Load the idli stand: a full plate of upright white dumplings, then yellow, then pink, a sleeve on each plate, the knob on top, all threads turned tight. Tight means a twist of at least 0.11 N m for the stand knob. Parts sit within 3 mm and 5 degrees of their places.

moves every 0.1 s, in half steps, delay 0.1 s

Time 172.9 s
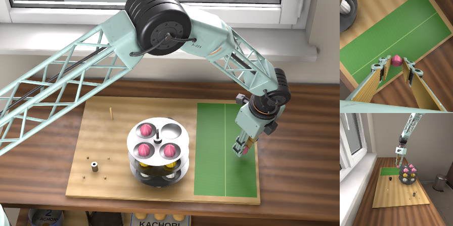C548 R552860530485597517573500568037e489692484

R499528502
R500528500
R500514500500500500517
R500502500
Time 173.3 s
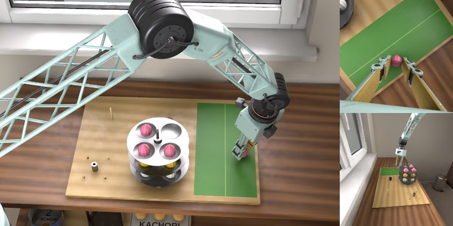C548 R552865530485597517573500568037e490695485

R500502500
hold
hold
hold
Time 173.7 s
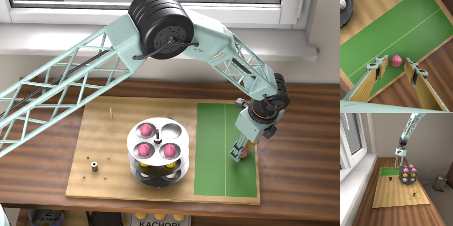C548 R552865530485597517573500568054e491696485

R500496500498500499500
R499482502490500493500
R496466502482500484500
R495456506477500478500
R496458505476500479500
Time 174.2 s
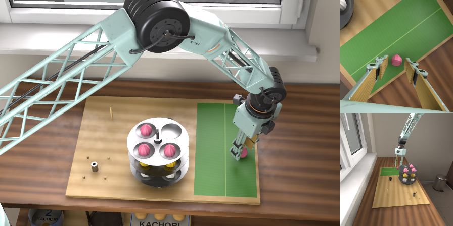C548 R551862530490599511574500568054e487691488

R499474504484500488500
hold
hold
R500500500498500499500
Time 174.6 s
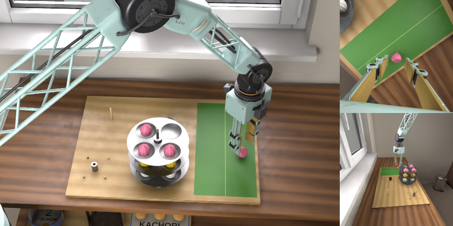C548 R551856530500600501574500568054e480684494

hold
R500500500
hold
hold
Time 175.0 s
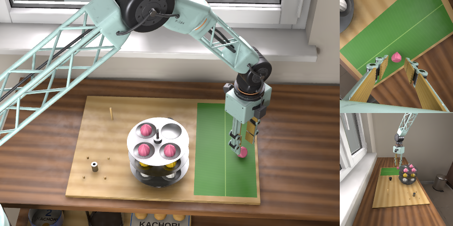C548 R551856530500600500574500568054e480684494

R497504500490500490500
R495510504479500482500
R491512508472500477500
R495512506472500474500
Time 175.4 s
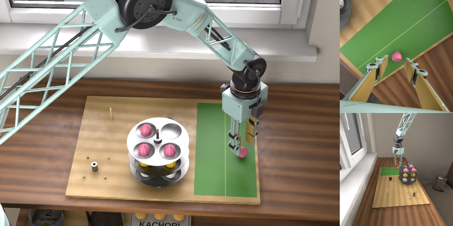C548 R550857531506600493574500567054e478684498

R495512506472498474500
R495514506472498474500
R498514506472500474500
R496514505472500474500
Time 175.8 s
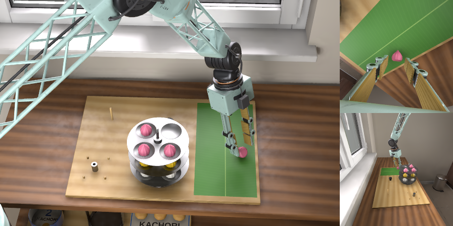C548 R549860532523594475573500568054e471687511

R495514506470500473500
R495514506470500473500
R495514506470498473500
R496516505472498474500
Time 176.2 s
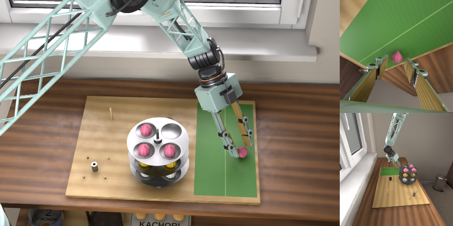C548 R549863533538582458574500568054e466695525

R496518505472498474500
R499516504474500475500
R499510504482500481500
hold
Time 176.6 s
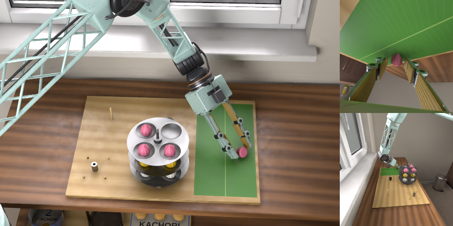C548 R548866533551566445573500568054e462709537

hold
R500500500500498500486
hold
R500500500500500500500
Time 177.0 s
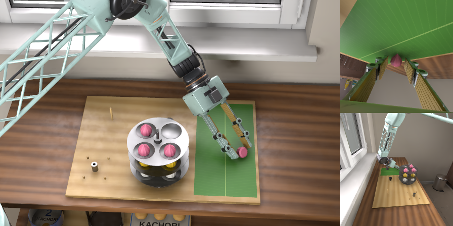C548 R548867534554562443573500568053e461712540

hold
hold
hold
hold
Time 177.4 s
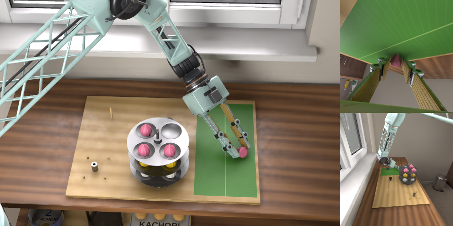C548 R548867534554562443573500568040e461712540

hold
R500498500500500500497
hold
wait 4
R502496497510500510500
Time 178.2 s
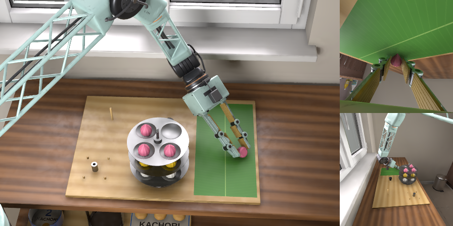C548 R548866534554562443573500568037e461712540

R502490494520500520500
R503484492526500525500
R502488497530500527500
R505488496530502527500
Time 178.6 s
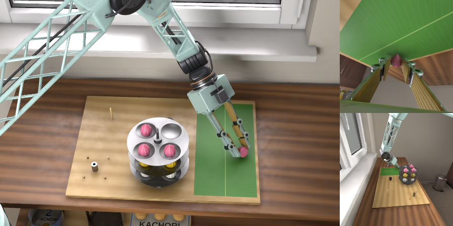C548 R548865533545575452573500569037e464703532

R504488495530502527500
R502492497527500528500
R505490494528500526500
R506494495530500527500
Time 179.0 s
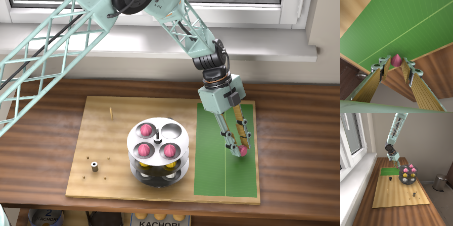C548 R549863532530590467573500568037e468692519

R506492495530500527500
R505494496530500527500
R505496496530500527500
R506498495530500527500
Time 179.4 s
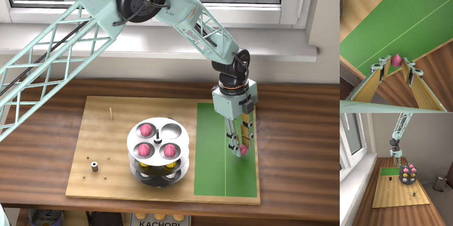C548 R550861531513598486573500568037e475687506

R505498494528500526500
R504500495528500526500
R505500496531500526500
R505504496531500526500
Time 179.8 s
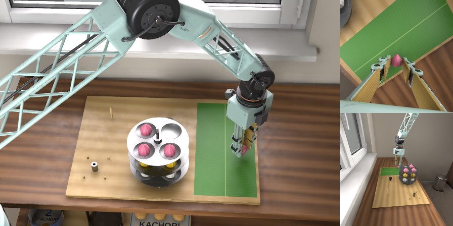C548 R551861530495600504573501569037e483689493

R505502496530502527500
R505504496530502527500
R504506495531500526500
R504506495531500526500
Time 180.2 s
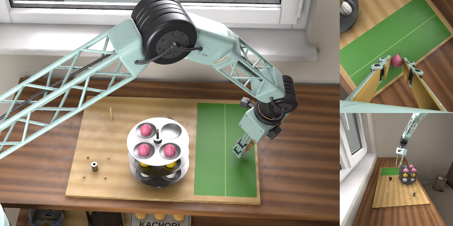C548 R552862529477595523573501568037e492697482

R505508496531500526500
R505510496530500527500
R504510495530502527500
R504510495531502526500
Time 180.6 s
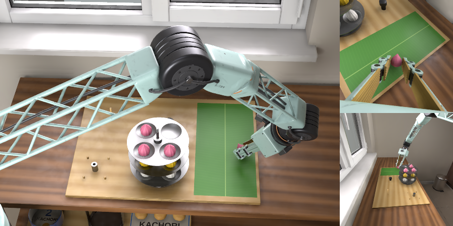C548 R553863529461583540573501569037e502711472

R502512497531502526500
R502514497531502526500
R502514497529502524500
R502510497520500517500
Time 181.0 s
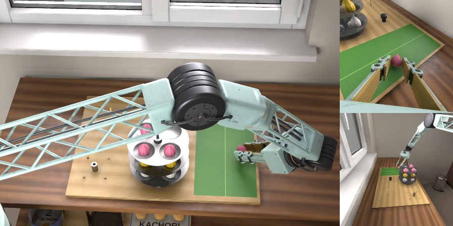C548 R554866528448565555573501569037e509731463

R500508500510500507517
hold
hold
hold
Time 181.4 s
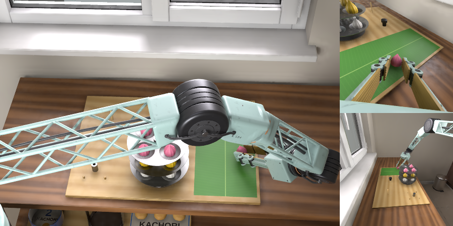C548 R554867528444559559573500569040e512741460

hold
hold
R500500500498500499500
R500494500490500490500
R499486502480500480500
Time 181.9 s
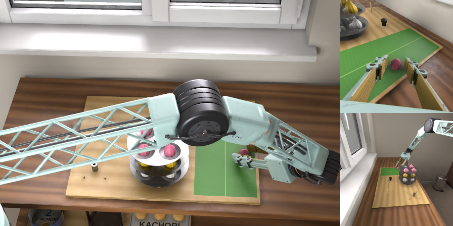C548 R554867528445559559573500569054e512741460

R498478503472500474500
R498482503469500474500
R498482503469500474500
R499482502470498473500
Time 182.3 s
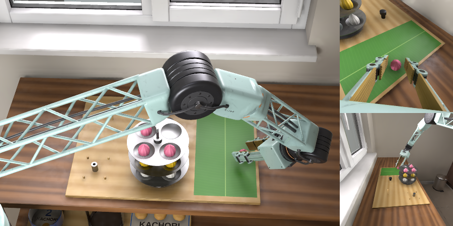C548 R553864528456575549574500568054e506721466

R498482503470498473500
R498484503469498474500
R498484503469498474500
R496484505469498474500
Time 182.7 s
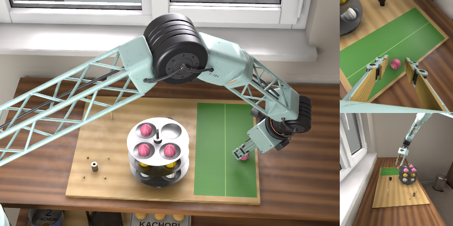C548 R553861528471590533573499568054e497702475

R496484505469500474500
R496486505469500474500
R496486505469498474500
R496488505471498476500
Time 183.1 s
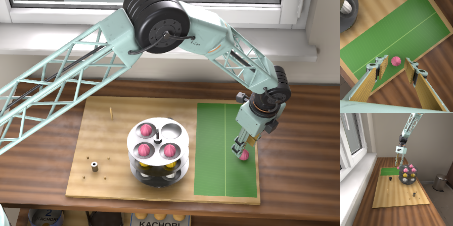C548 R552858529488598514573499568054e487689485

R498492506480500483500
R500496503
hold
hold
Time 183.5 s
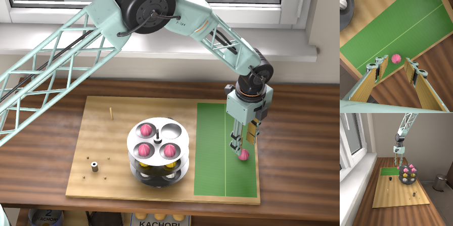C548 R552856530500600501573499568054e480684493

hold
hold
R501524498
R501546498500500500486
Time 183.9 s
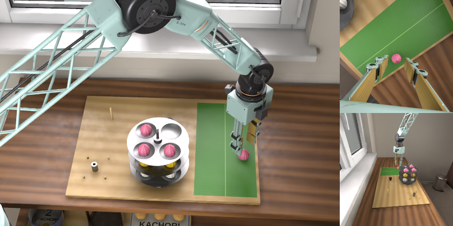C548 R552856530500600500573500568054e480684493

R503556500
R503542500
R500522500
hold
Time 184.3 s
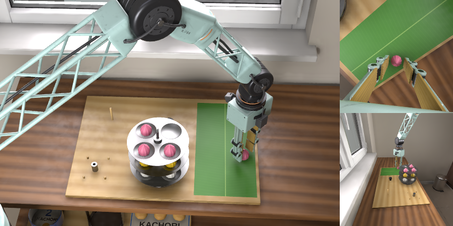C548 R552866529500600500573500568043e484692495

R498498499
hold
R500502500
hold
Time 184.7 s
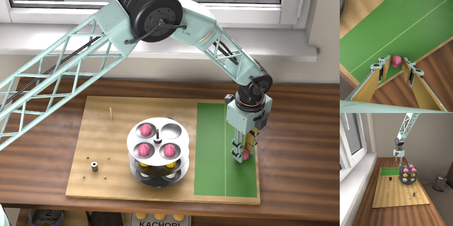C548 R552866529500600500573500568040e484692495

hold
R500500500500500500497
hold
hold
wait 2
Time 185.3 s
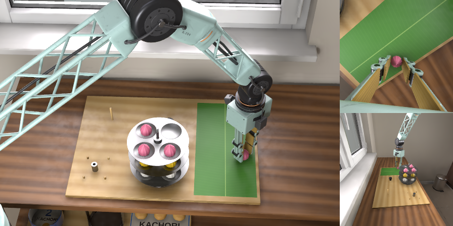C548 R552867529500600500573500568038e484692495

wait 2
R500482500
R497462500500502500500
R482442501500510500500
R463432500500520500500
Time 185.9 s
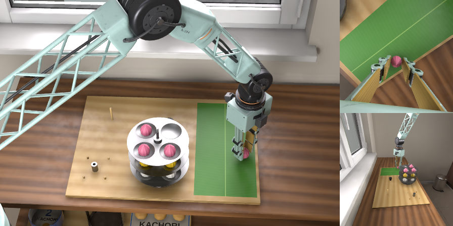C548 R552863529500600500574500568037e483689494

R446422499499528502500
R436414499499532502500
R428416499499536502500
R422420497498538503500
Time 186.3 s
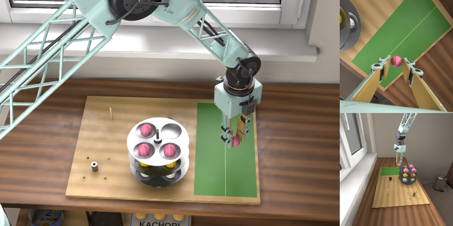C548 R542847529501600501585498553037e472672492

R418426499499538504500
R414432498499538504500
R406442495498536506500
R400454493498536506500
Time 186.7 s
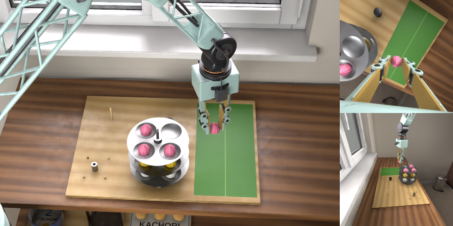C548 R524830529502600501596497526037e458654490

R400474490498536506500
R403490490499536504500
R413506490499532504500
R426512489498524506500
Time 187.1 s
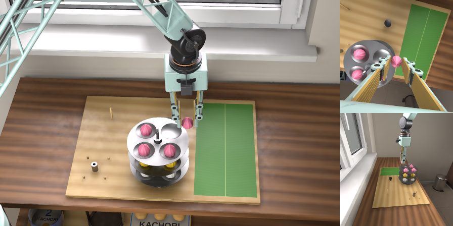C548 R503824527502600501600498499037e444643489

R458510493498514506500
R487506498
hold
hold
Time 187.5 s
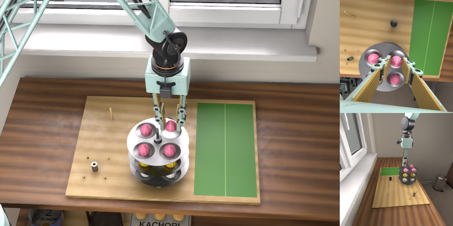C548 R493825526501600500599499487037e441640490

hold
R500502500
R500512500
R500524500
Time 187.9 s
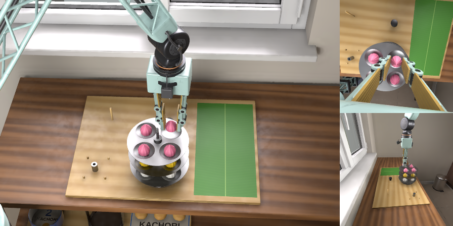C548 R493826526500600500599500488037e442641490

R500524500
R500514500501500498517
R500506500
R500502500
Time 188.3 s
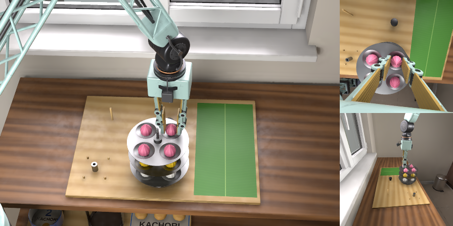C548 R493830526500600500599500488037e444643492

hold
hold
hold
hold
R500480500
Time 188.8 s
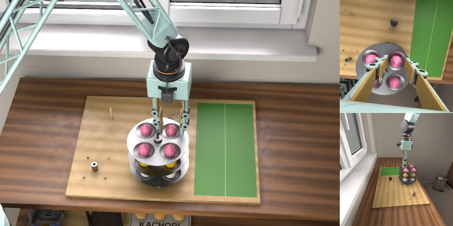C548 R493830526500600500599500488054e444643492

R500460500
R494446501
R487448500499498502500
R459458502499498502500
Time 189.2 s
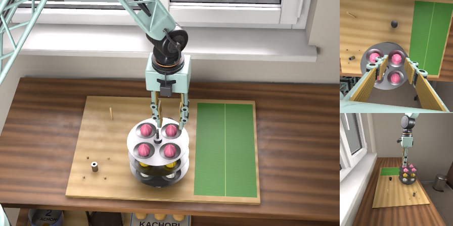C548 R492821526500600500599500488054e440639489

R430468503500498500500
R405482507500498500500
R395496504499498502500
R390510500
